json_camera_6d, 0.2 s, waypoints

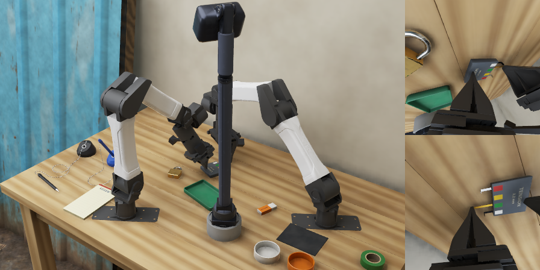R 97 86 1834, 1 88 48, -87 24 -44, 0. L 8 106 1786, 52 76 39, 73 -63 26, 0. Camera 984, 0 -87 -49
{"right": {"position": [0.097, 0.086, 1.834], "rotation": [0.500, 0.410, -0.763, -0.866, 0.243, -0.437], "gripper": 0.000}, "left": {"position": [0.008, 0.106, 1.786], "rotation": [-0.447, -0.153, 0.881, 0.730, -0.631, 0.261], "gripper": 0.000}}

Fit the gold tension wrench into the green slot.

{"right": {"position": [0.087, 0.088, 1.829], "rotation": [0.503, 0.409, -0.761, -0.864, 0.244, -0.440], "gripper": 0.000}, "left": {"position": [0.007, 0.106, 1.786], "rotation": [-0.447, -0.153, 0.881, 0.730, -0.631, 0.261], "gripper": 0.000}}
